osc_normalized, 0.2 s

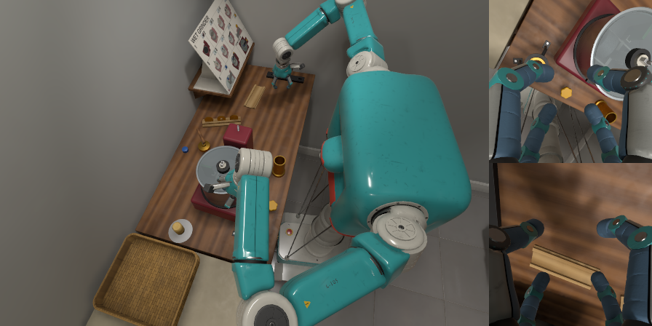R 301 -561 988, -4 -21 -98, 67 72 -18, 68, tips 0 -41 123, 41 0 123, 0 41 123, -41 0 123. L 412 150 1200, 29 -10 -95, 89 -32 31, 46, tips 0 30 123, 30 0 123, 0 -30 123, -30 0 123. Base. Camera 305 456 1885, 11 -51 -85, -99 -13 -5

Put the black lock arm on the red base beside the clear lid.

[-0.100, -0.253, -0.100, -0.038, 0.009, -0.084, -0.07, 0.000, 0.000, 0.000, 0.000, 0.000, 0.000, 0.000, 0.000, 0.000, 0.000, 0.000, 0.000, 0.000, 0.000, 0.000, 0.000, 0.000, 0.000, 0.27, 0.000, 0.000, 0.000, 0.000, 0.000, 0.000, 0.000, 0.000, 0.000, 0.000, 0.000, 0.000, 0.000, 0.000, 0.000]
